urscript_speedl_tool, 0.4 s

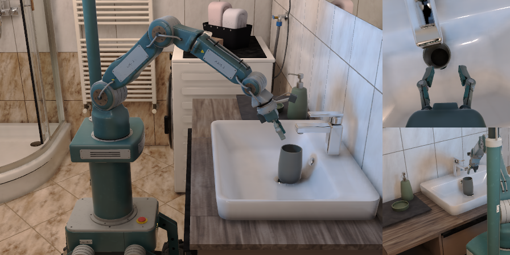R 309 639 1435, 51 85 -15, -18 -6 -98, 44. Base. Camera 787, 0 39 92, 100 1 0

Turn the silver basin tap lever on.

speedl(in_tool([0.088, -0.023, -0.138, 0.28, -0.25, -0.24]), a=5)
rq_move(94)
set_base([0.000, 0.000, 0.000])
